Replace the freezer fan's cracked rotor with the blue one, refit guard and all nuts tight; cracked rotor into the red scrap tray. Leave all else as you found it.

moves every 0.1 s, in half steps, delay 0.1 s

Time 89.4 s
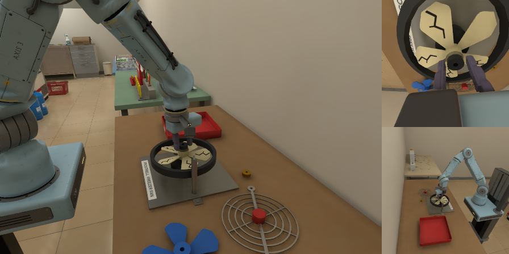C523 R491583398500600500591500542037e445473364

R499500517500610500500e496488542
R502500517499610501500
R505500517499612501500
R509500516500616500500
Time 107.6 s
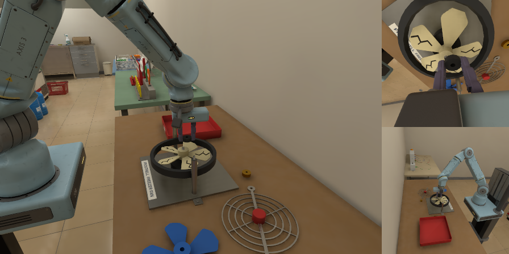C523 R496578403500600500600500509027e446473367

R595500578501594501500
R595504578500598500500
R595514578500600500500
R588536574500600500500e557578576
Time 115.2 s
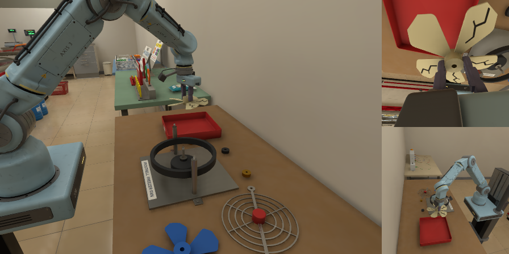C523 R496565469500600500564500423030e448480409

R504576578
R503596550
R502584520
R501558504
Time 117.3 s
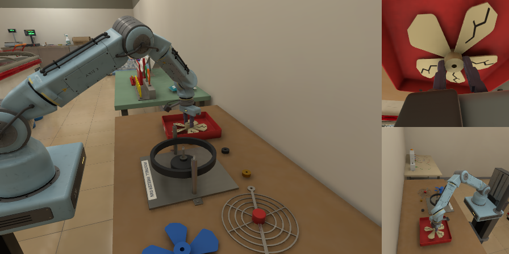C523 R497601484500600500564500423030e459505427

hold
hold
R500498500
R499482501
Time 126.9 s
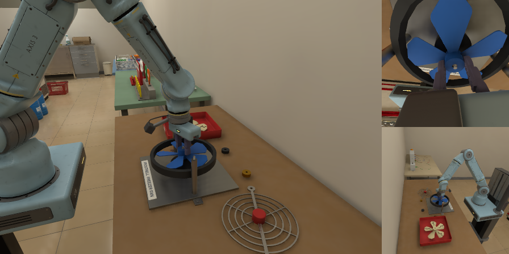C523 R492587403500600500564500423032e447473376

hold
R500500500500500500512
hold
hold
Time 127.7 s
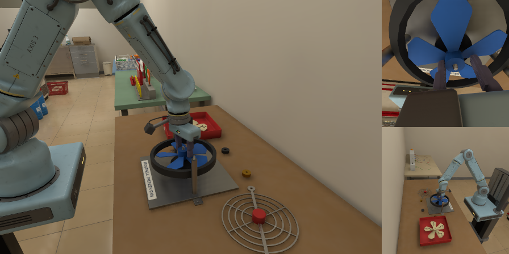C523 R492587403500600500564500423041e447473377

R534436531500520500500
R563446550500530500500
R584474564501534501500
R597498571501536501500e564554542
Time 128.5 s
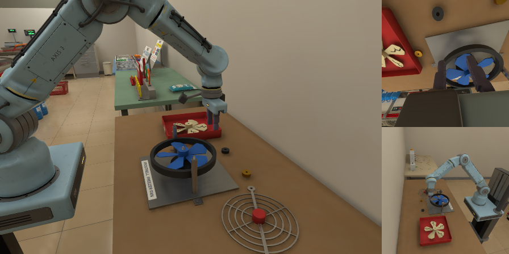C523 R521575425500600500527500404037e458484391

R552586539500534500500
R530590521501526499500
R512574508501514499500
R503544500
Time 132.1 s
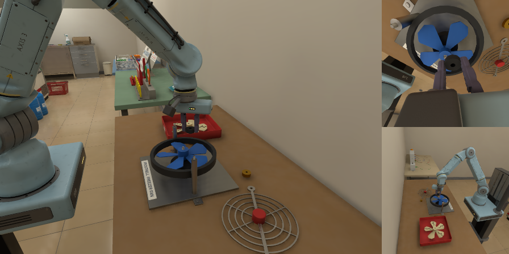C523 R494572402501600500599499483027e441469369

R482512484
hold
R500502500499500501500
hold
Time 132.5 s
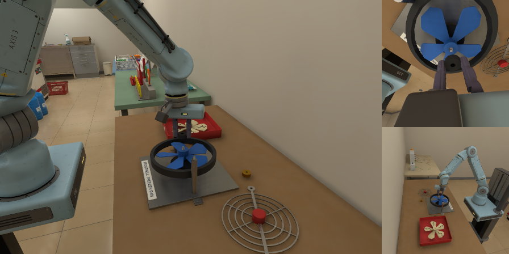C523 R492574400500600500599500485027e440468368

hold
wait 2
R501518499
R503536500e523518492
R501536501e523518492
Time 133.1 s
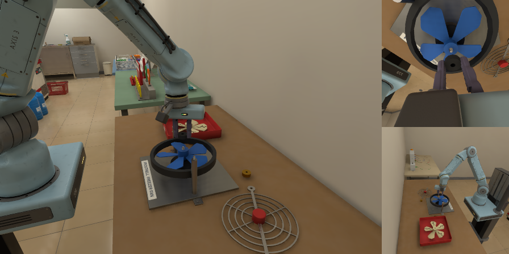C523 R492575400500600499599500485027e441469368

R500524500e514510498
R500514500501500499500e507504502
R500510500
R499508501
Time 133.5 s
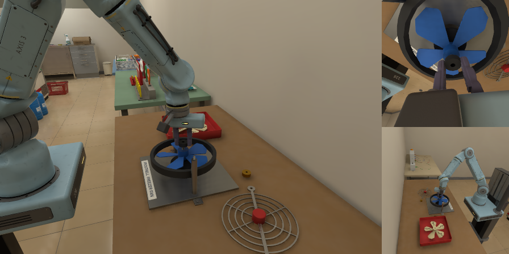C523 R492581400500600500599500485027e445472368

R500506500
R501506499
hold
R501504501
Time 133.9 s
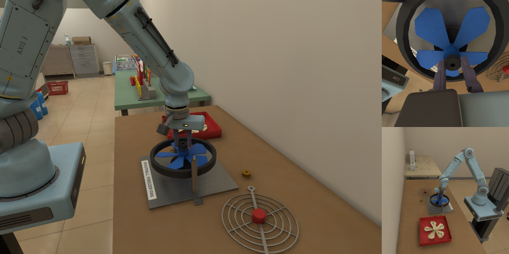C523 R492582400500600500599500485027e445472368

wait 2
R503504503500538500500
R505504509500578500500
R507504510500602500500
R510504510500614500500
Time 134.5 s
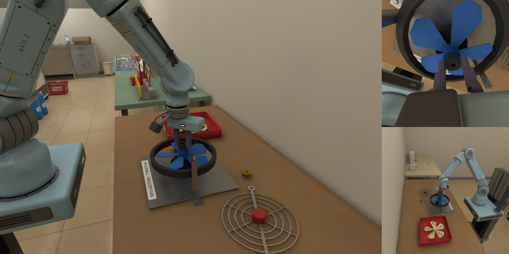C523 R492582402500600500587500450027e445472371

R511504509500620500500
R514504506501618501500
R514504503501620501500
R514504500500620500500e503502533
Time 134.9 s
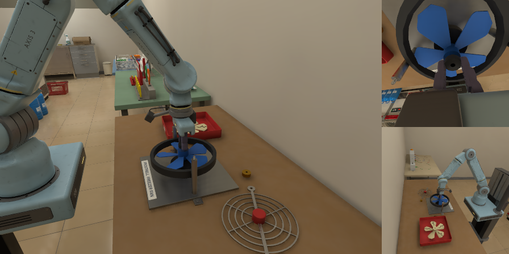C523 R495582403500600500504500400027e444471383

R514504498501618501500e503504530
R514504495501620501500e502504534
R512506492500620500500e499504534
R510506490500618500500
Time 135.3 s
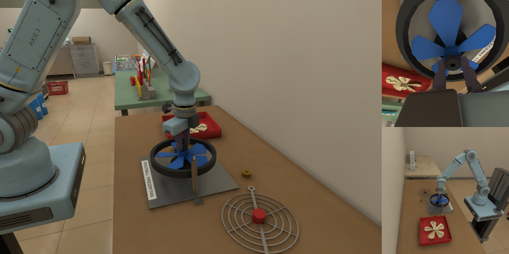C523 R497582402500600500433500426027e444471388

R506506489501622501500
R505506487500622500500
R502506487500622500500
R498506489501618499500
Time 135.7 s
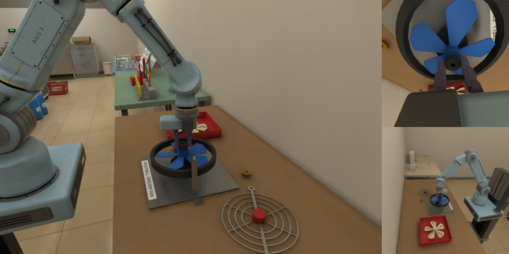C523 R498582400500600499400500506027e443471396

R495506488500618500500
R493506490501618501500
R492504494500606500500
R493502496500590500510e493502525
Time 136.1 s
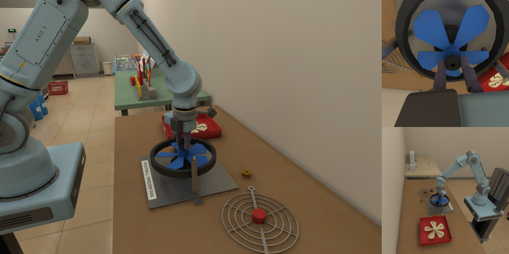C523 R497582397500600499448500585027e440472406

R496502498501552499500e498500510
hold
R499500501500504500500
hold
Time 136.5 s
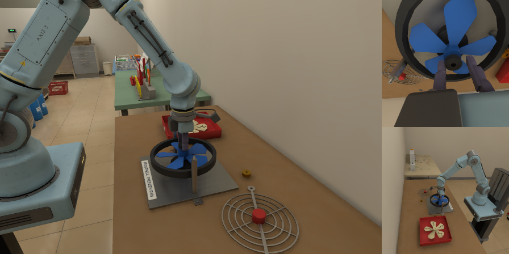C523 R496582396501600500469500595037e440472407

hold
R506500500500460500500
R511500500500420500500
R514500503500398500500
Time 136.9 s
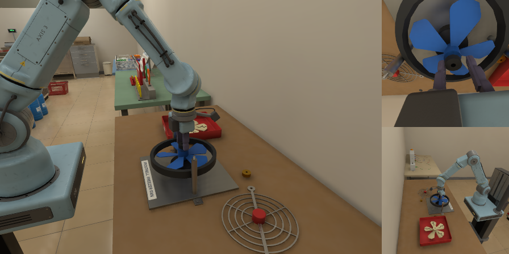C523 R497582397500600500450500587037e440472406

R512500510500388500500
R509500516500384500500
R505500517500384500500
R501500518500384500500
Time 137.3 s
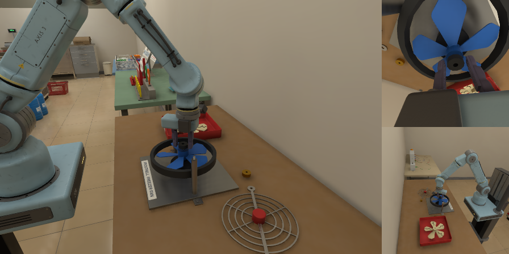C523 R499582400500600500400500509037e443472397

R497500517500384500500e506498462
R494500517500382500500
R491500514500382500500
R487500512500382500500
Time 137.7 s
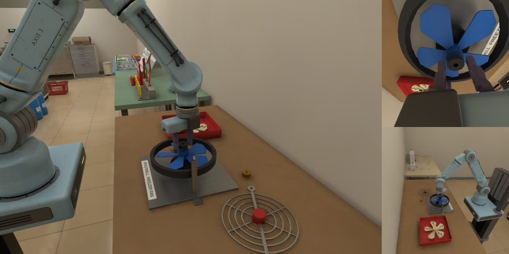C523 R499582403500600500423500436037e444472391

R483500508500382500500
R481500504500382500500
R480500502500382500500
R482500498500382500500
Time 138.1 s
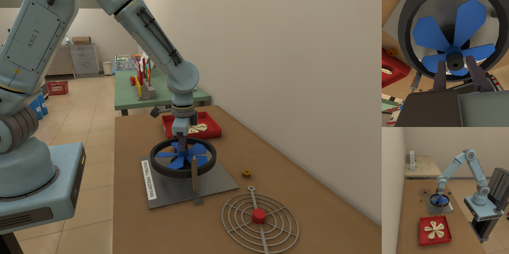C523 R495582404500600500501500400037e444471384

R483500494501380499500e500502453
R486502488501382499500e503504451
R488500484500384500500e503504453
R491500484500388500500e503506456
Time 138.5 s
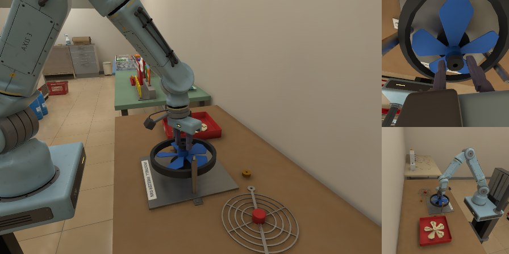C523 R492582403500600500580500439037e444471375

R493500484500390500500e503508456
R498500483500390500500
R502500482500390500500
R506500483500392500500
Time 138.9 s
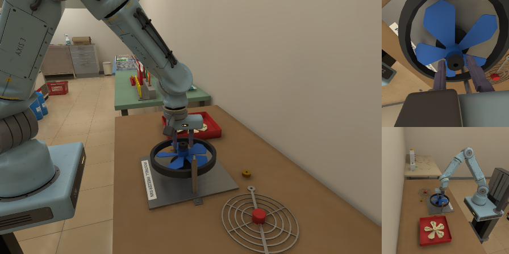C523 R490582399500600500598500519037e445473365

R509500486501396499500
R512502489501400499500
R513500493500408500500
R511500500500430500481
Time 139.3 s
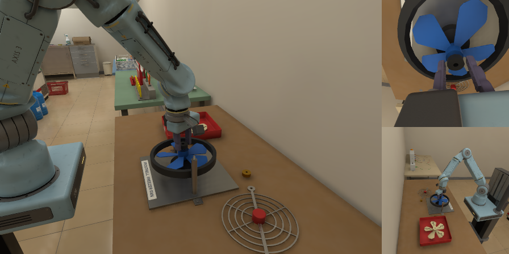C523 R492583396500600500558500582037e447476357

R506500503500464500500
R503500503
R500500503500506500500
R499500501500524500500
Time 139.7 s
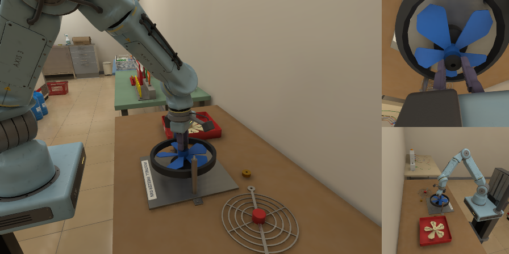C523 R494582397500600500538500593027e448478354

R494500503500554500500e495492513
R491500505500580500500
R491500508500596500500
R493500510500604500500
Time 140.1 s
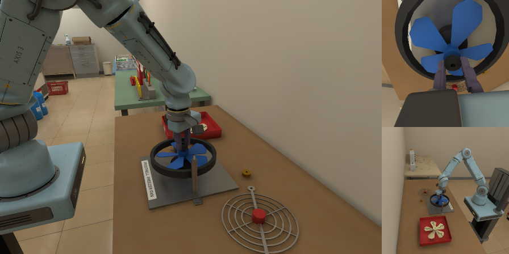C523 R492582398501600500581500559027e447475359

R495500513501606501500
R498500513501606501500
R501500513501608501500
R504500513501612501500
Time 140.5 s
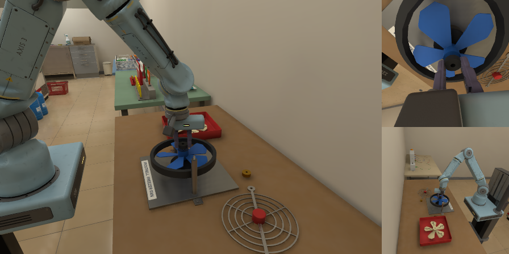C523 R492582400500600500600500493027e446473366

R507500513501616501500
R508500512501616501500e499498534
R511502509501616501500
R512502508501618501500
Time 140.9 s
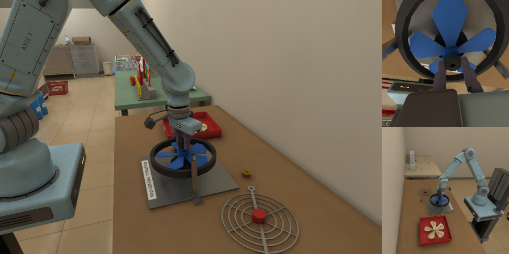C523 R493582403500600500558500419027e444471376

R514502503501618501500
R514502500501618501500
R514502498501616501500
R514502495501618501500
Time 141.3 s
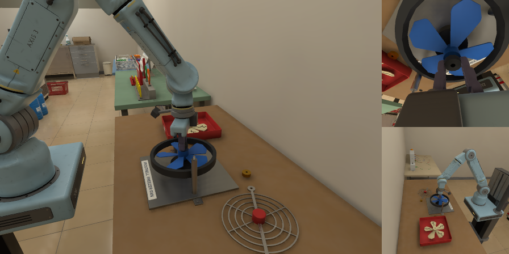C523 R496583403500600500462500407027e444471386

R512502492500616500500
R509502489500616500500
R508502488500618500500e498502524
R505502487500618500500e498502524
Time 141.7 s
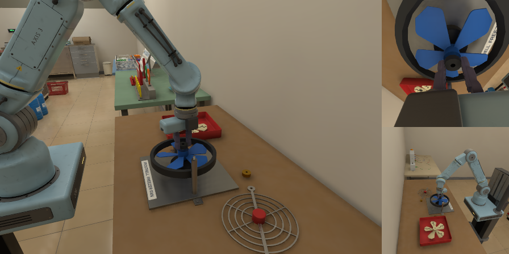C523 R498583401500600499404500471027e443471393

R500502486500616500500
R498502486500618500500
R495502488500618500500
R493502490500616500500
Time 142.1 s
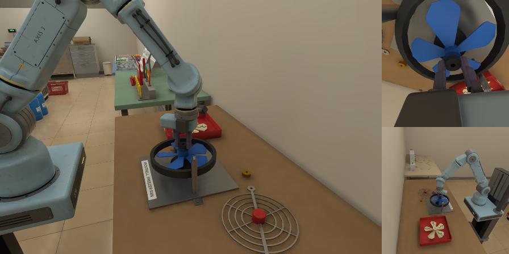C523 R498583398500600500412500547027e442472399

R490502493500606500500
R492502494500588500510
R494502497500554500500
hold
